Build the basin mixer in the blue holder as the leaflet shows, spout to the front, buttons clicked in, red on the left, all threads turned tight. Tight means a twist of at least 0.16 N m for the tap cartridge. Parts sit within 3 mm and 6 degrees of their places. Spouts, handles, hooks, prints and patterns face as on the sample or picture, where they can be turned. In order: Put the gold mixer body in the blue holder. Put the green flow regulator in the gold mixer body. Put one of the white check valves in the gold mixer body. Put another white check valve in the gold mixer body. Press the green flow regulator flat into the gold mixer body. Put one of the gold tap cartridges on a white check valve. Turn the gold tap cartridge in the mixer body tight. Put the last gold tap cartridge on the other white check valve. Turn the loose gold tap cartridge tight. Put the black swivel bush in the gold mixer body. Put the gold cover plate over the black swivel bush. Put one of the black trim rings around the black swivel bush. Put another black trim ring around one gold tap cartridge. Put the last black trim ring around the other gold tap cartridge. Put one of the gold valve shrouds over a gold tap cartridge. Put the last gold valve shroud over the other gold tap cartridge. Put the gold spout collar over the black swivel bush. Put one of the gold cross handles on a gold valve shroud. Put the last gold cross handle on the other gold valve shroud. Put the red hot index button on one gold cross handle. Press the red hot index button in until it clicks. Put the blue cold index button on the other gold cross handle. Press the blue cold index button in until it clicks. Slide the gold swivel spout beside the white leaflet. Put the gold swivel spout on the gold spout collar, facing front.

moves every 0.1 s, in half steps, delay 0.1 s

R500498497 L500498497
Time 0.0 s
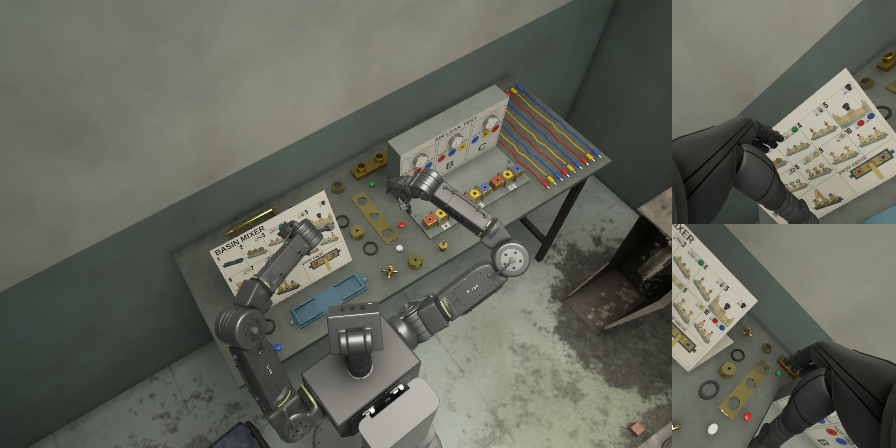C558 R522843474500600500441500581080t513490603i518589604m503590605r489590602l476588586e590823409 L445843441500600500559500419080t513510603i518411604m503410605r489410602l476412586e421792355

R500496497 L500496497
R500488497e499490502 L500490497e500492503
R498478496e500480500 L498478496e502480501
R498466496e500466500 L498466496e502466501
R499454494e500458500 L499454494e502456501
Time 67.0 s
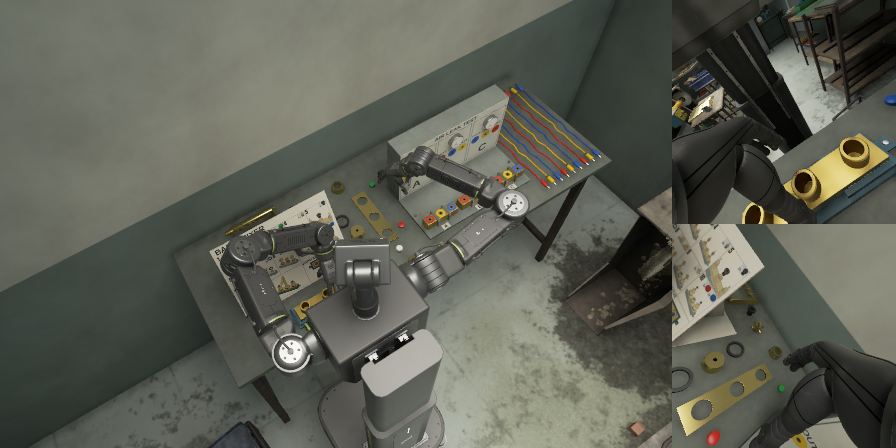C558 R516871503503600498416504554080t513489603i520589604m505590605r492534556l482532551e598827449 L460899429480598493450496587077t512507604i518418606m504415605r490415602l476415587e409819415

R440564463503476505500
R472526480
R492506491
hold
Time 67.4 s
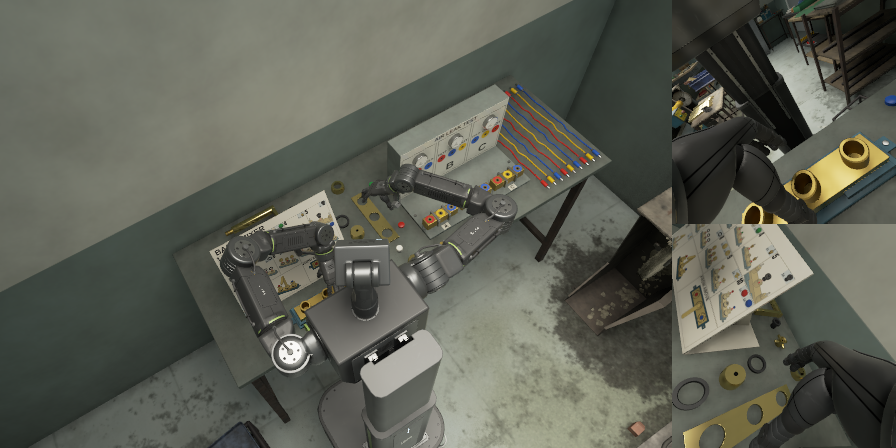C558 R506882497500600500409501541080t513489603i520589604m505590605r492534556l482532551e593840454 L460899429480598493450496587077t512507604i518418606m504415605r490415602l476415587e409819415

hold
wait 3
R501496496
hold
hold
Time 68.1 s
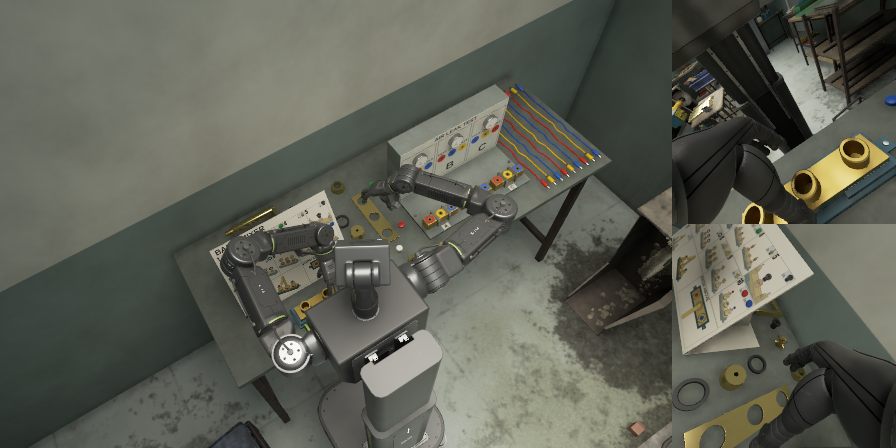C558 R506882497500600500409500541080t513489603i520589604m505590605r492534556l482532551e593840454 L460899429480598493450496587077t512507604i518418606m504415605r490415602l476415587e409819415

R498498496
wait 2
R498500512501504498500t500505501i500492501m500494500 L495486491501496498500
R498504529501510498500t500511501i500486501m500489500 L488470480502492497500
R493516553502522497500t500511501i500486501m500488500 L478452464505484494500
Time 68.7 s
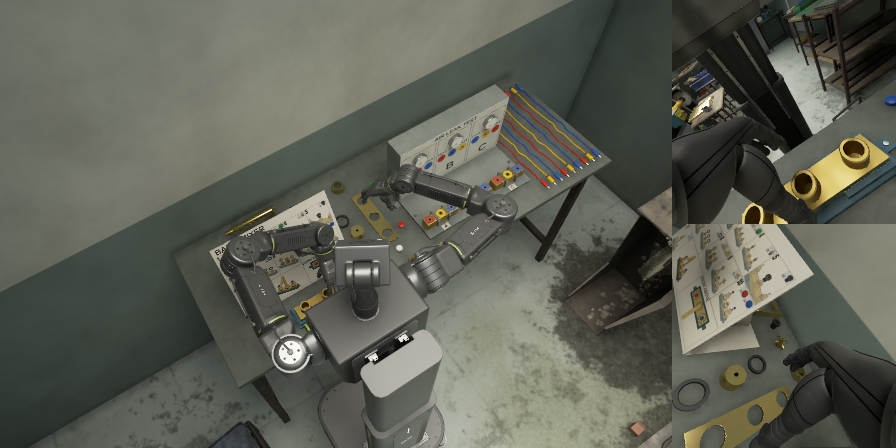C558 R506882497500600500409500541080t513490603i520589604m505590605r492534556l482532551e593840454 L460899429480598493450496587077t512507604i518418606m504415605r490415602l476415587e408819415

R489530568505532497500t500513500i500489500m500488500 L469444452507474491500
R488542575507542495500t500511500i500496500m500489500 L464442443508466486500e416458423
R490546577506546492500t500505500i500496500m500495500 L463442440508462486500e415460411
R490544574506548492500i500501500 L463444437508462486500e418464401
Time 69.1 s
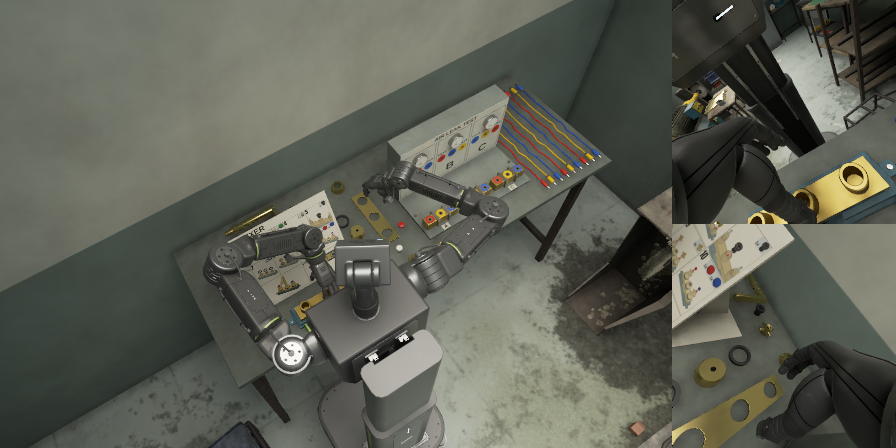C558 R505886507502600501415501553057t513504605i520572606m505575605r492534556l482532551e587847457 L457891423485599495441495581077t512507604i518418606m504415605r490415602l476415587e397812406

R491544572506548492500t500514499i500493500m500495499r500500499l500501499 L465444438508462486500e423470392
R492542571508548493500t500502500i500499500m500498500 L462444439508462486500e427474380
R491542569508546493500t501514499i500493500m500492499 L462444439506464487500e435482376
R491542569508546493500t500495500i500501499m500501500 L465450444505474491500e451488392
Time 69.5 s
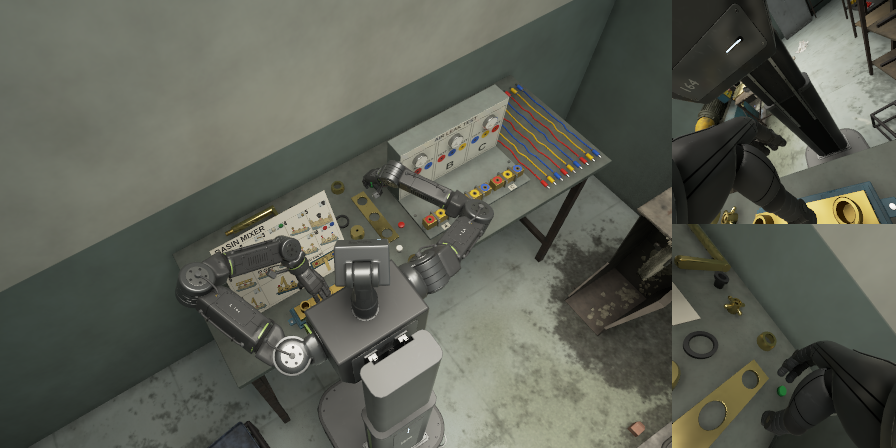C558 R503894520506600502433503574043t513513604i520569606m505569605r492534555l482533550e578856461 L451881413494600498424497565077t512507604i518418606m504415605r490415602l476415587e383806387

R491544569507548491500i500501500 L473460453502484494500e468494418
R492546571507548491500r500500501 L485476470e482496452
R491550572509548492500 Le492500481
R491556575508546493500t500499500
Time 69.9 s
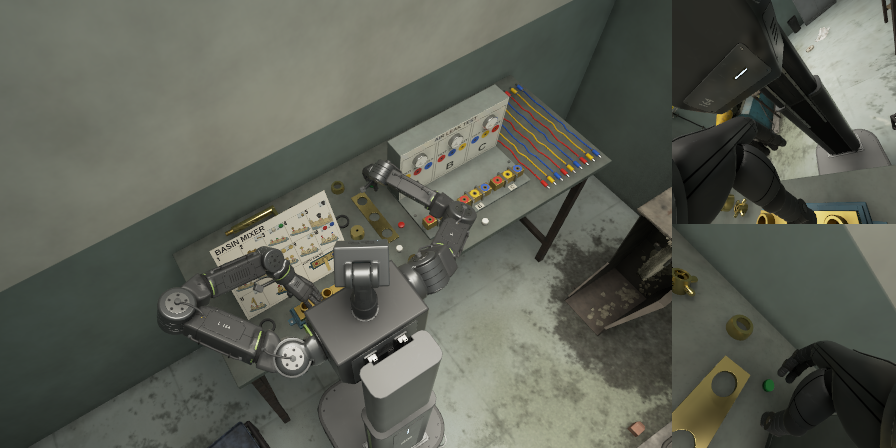C558 R502901532511599502456503590044t513512604i520568605m505568605r492534555l482533550e566863465 L445873405499600501415499553077t512507604i518418606m504415605r490415602l476415587e376804371

R491560572508544493500 L501500498500500500500
R492558555507534495500 L500500497
R495554532505522497500
R500536513
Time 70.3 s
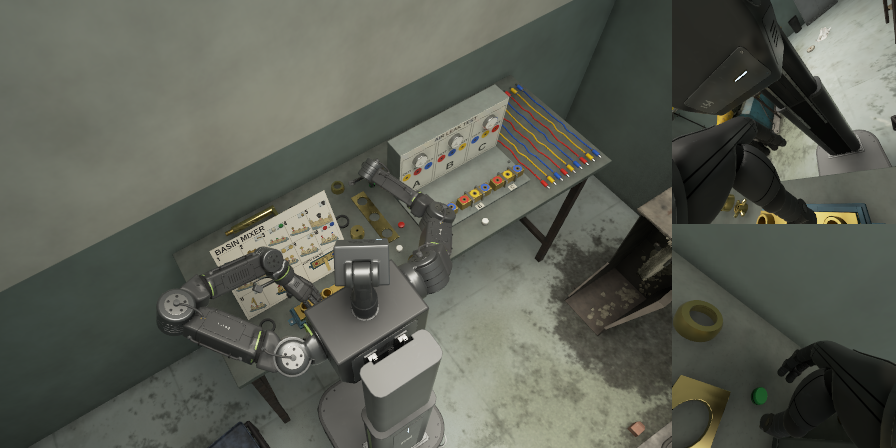C558 R501911545516599502482501598046t513510604i520569606m505569605r492534556l482533550e551867468 L445873404500600501415499552077t512507604i518418606m504415605r490415602l476415587e376804370

hold
R503504500501502498500
hold
hold
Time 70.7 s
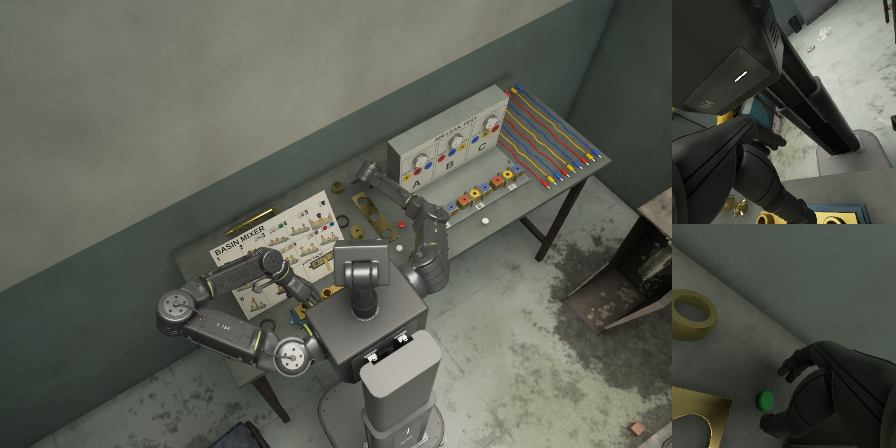C558 R500917548517599502489500599046t513510604i520569606m505569605r492534556l482533550e547868468 L445873404500600501415499552077t512507604i518418606m504415605r490415602l476415587e376804370

R503508500t500503500i500497499m500498500
R506518499t500505500i500495499m500496500
R508530499500502500500t500505500i500495500m500496500
R507532498t500505500i500496500m500496500
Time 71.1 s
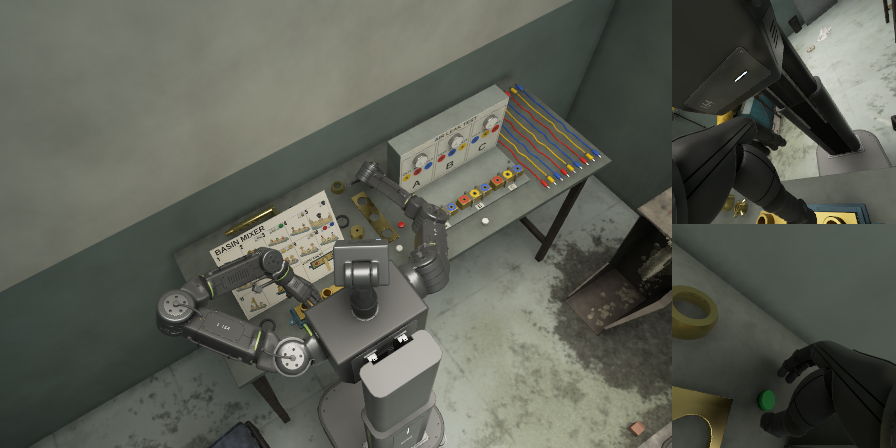C558 R501919548517598502489500599042t513512604i520566605m505568605r492534556l482533550e546868468 L445873404500600501415499552077t512507604i518418606m504415605r490415602l476415587e376805370

R504528498t500504500i500496500m500496500
R501518498t500504500i500495500m500496500
R501510498t500504500m500496500
Rt500504500i500496500m500496500
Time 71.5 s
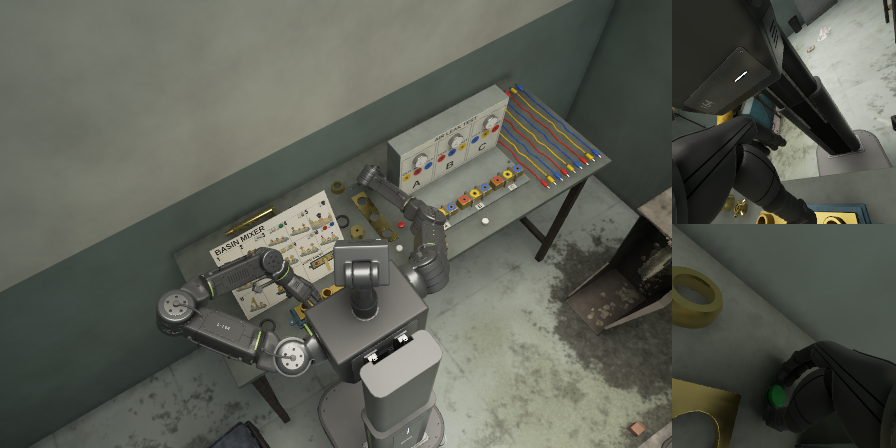C558 R501924549518598502490500600032t513517604i520561605m505562605r492534556l482533550e545870467 L445873404500600501415499552077t512507604i518418606m504415605r490415602l476415587e376805370

Rt500504500i500496500m500496500
Rt500504500i500496500m500496500
Rt500504500i500496500m500496500
Rt500504500i500495500m500496500
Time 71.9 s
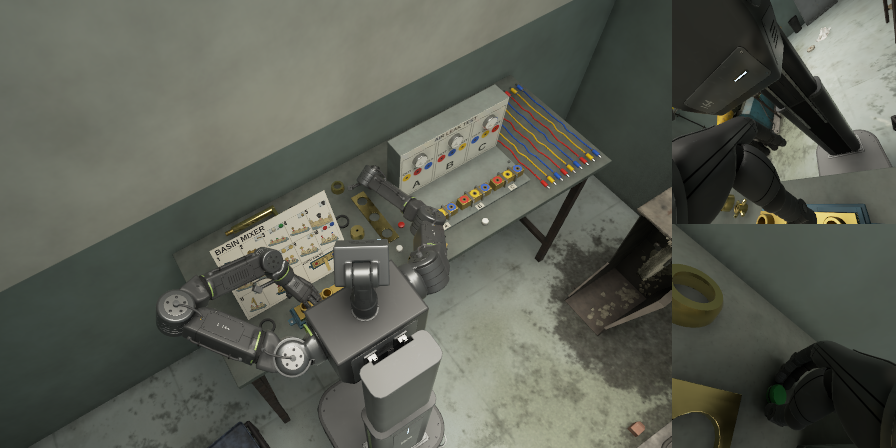C558 R501924549517598502490500600024t513521604i520558605m505558605r492534556l482533550e545870467 L445873404500600501415499552077t512507604i518418606m504415605r490415602l476415587e376805370

Rt500504500i500495500m500496500
Rt499499500i500494500m500501500
Ri500494500
Rt500504499i500498499m500498499
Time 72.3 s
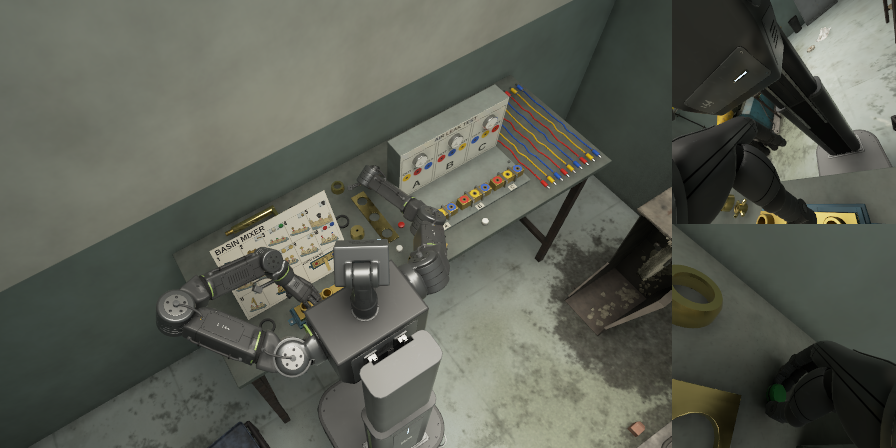C558 R501924549517598502490499600020t513522605i520555606m505556605r492534556l482533550e545870467 L445873404500600501415499552077t512507604i518418606m504415605r490415602l476415587e376805370

Rt501511498i500497499m500495499r500500498
Rt502515496i499495498m500493498l500500498
Rt502515496i499493498r500500497l501500498
Rm500493498
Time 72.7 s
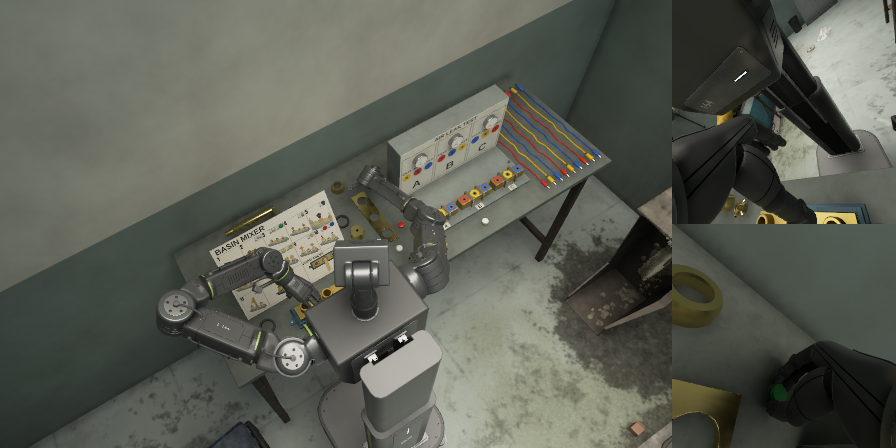C558 R501924549517598502490500600017t513525604i520554606m505555605r492534554l482533549e545870467 L445873404500600501415499552077t512507604i518418606m504415605r490415602l476415587e376805370

Rr500500498l501501498
Rr500500498
Rt501513496r500500498l500500498
R499498494
R499484489r500500498l500500498
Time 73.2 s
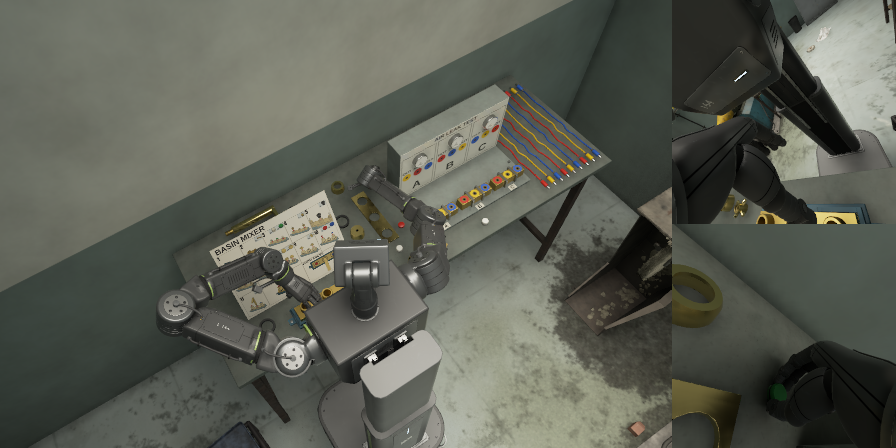C558 R501924549517598502490500600017t513525604i520554606m505555605r492534551l482534546e545870467 L445873404500600501415499552077t512507604i518418606m504415605r490415602l476415587e376805370

R499468479500496500500
R497456456500484500500t501509498i499495499m500495498r500500498l500500498
R495454429500472500500r500501498l500501498
R493460413500460500500t501510497i499494498m500494498
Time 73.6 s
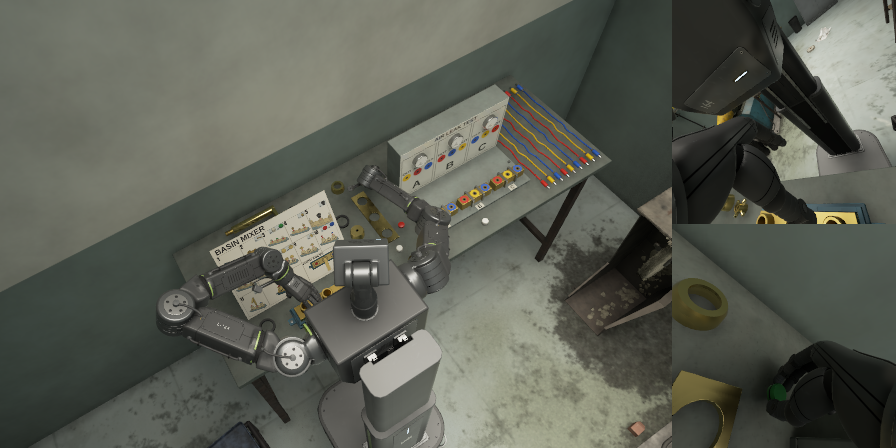C558 R501920546517598503487500599017t513525605i520554606m505555605r492534549l482534544e549870466 L445873404500600501415499552077t512507604i518418606m504415605r490415602l476415587e376805370

R492466404500456500500t501512497
R491472406499454502500t501514496i499493498m499493498r500501499e577482480
R491476408497454500500e571476482
R493478413497452500500m500493497
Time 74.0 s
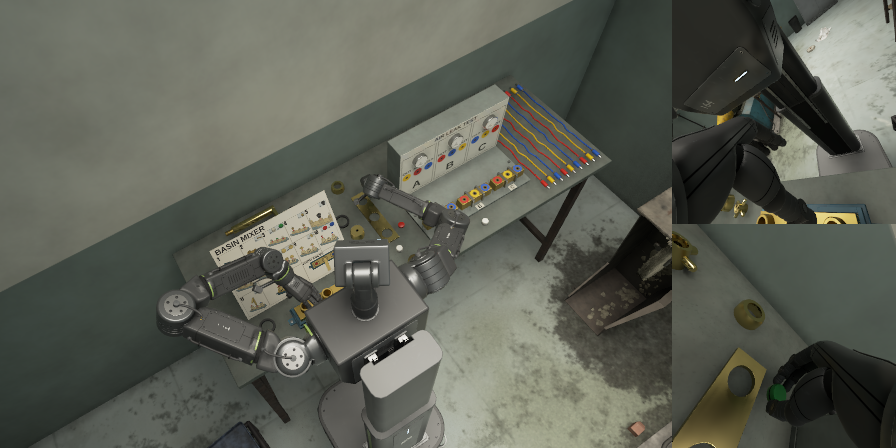C558 R500914531516598508464499593017t513525605i520554605m505554605r492535548l482535543e563869462 L445873404500600501415499552077t512507604i518418606m504415605r490415602l476415587e376805370

R492480414498452499500r499501499
R492480417498452499500
R493482420497454500500
R493482423499454502500
